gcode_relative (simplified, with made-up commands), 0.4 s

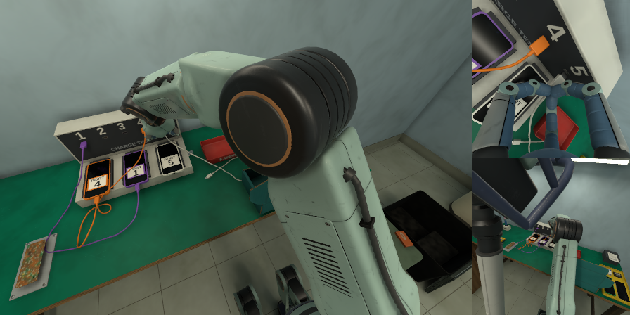R 634 214 126, 59 -1 -81, 33 -91 26, 0, tips 0 -9 133, 5 3 131, -8 5 133. Base. Camera 65 180 558, 62 -26 -74, -39 -92 0

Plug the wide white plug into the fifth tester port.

G91 G1 X5.0 Y0.4 Z0.1 A0.0 B0.0 C-0.5 S0.0
